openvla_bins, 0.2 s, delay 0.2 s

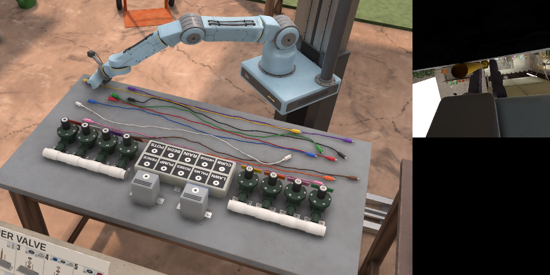R -498 -250 2040, -76 25 59, -31 66 -68, 14. Base. Camera 1268, 3 -72 -69

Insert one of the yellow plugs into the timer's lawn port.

135 120 118 120 134 129 0 128 128 128
